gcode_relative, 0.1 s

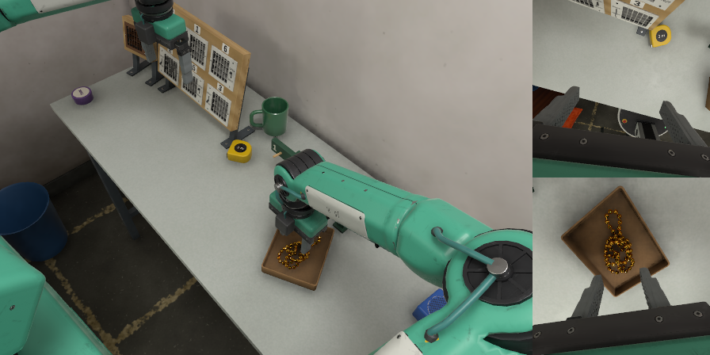R 530 -42 895, 1 0 -100, -11 -99 0, 50. L 589 366 1094, 0 0 -100, 0 -100 0, 110. Camera 170 -271 1618, 48 41 -78, 65 -76 0

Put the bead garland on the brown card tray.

T1 G91 G1 X-2.9 Y-0.3 Z16.1
